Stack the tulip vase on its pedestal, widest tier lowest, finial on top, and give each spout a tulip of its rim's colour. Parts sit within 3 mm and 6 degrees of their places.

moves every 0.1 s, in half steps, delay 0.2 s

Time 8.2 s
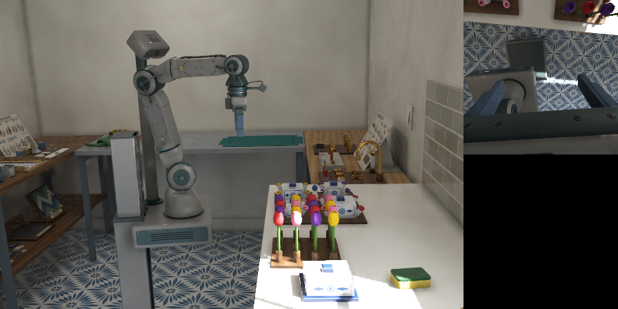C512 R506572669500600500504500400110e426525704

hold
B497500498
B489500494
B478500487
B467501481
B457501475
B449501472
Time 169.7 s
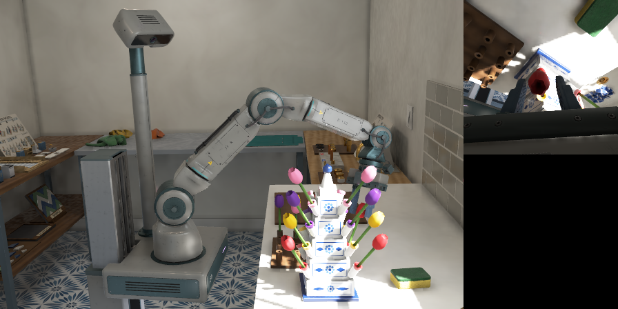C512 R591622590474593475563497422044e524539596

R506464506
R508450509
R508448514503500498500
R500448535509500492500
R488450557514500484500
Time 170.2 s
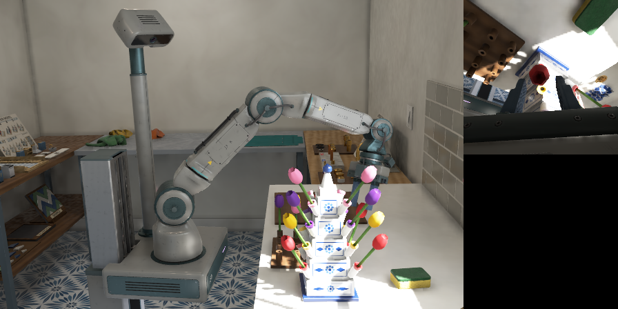C512 R592615591474593475563497422044e523539596

R474462577519500477500
R467478588522502475500
R464496590524502474500
R463512589525500473500
R460528581524500474500
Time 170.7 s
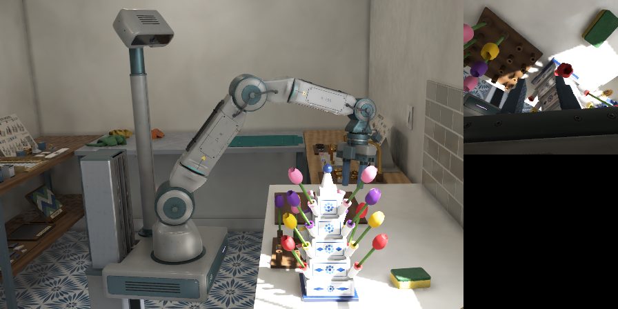C512 R588605607489599489562498422044e510528597

R461540571521500477500
R471546548516500483500
R486542523510500489500
R495526508506500494500
hold
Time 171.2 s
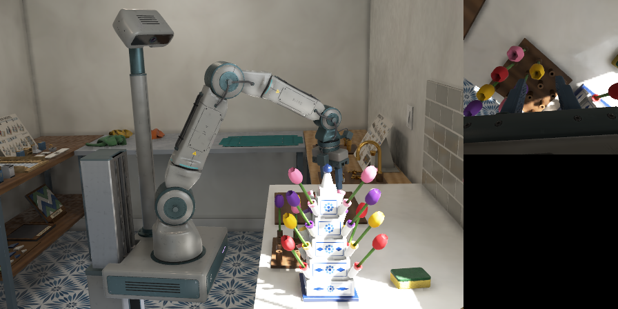C512 R578613627511599508562499422044e495520597

R500500500
hold
R502502499
R501514502
R501532502
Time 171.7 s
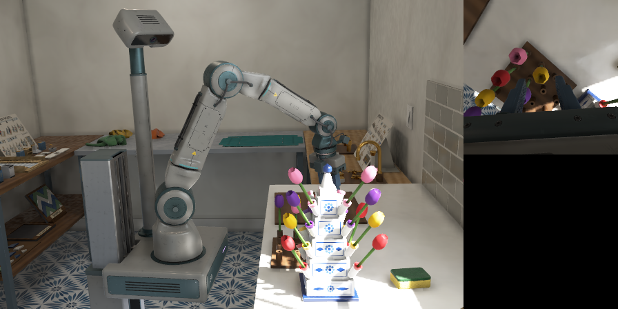C512 R577616628514598511562500422044e495519597

R501550502
R503564501500500500497
R500558500
R500542500500500500497
R500522500
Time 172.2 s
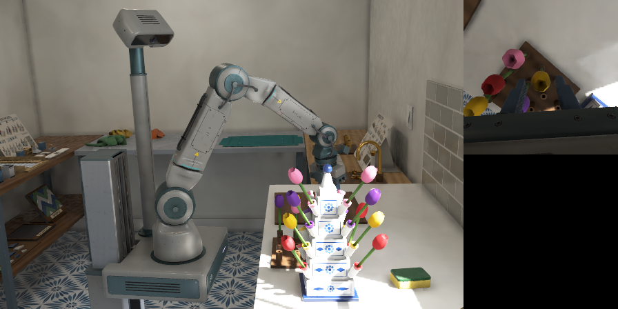C512 R578626628514598511562500422041e500522598

R500508500500500500497
hold
R499500498500500500497
hold
R500498500500500500497
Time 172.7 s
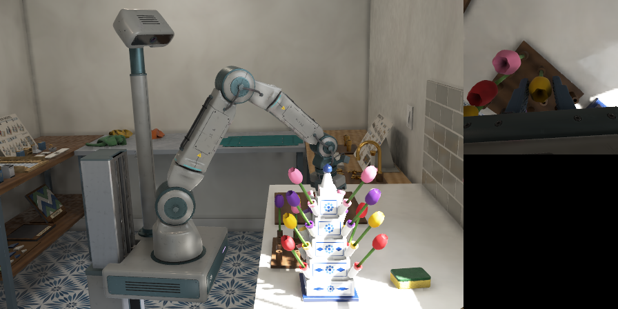C512 R578633629513599511562500422035e503524599

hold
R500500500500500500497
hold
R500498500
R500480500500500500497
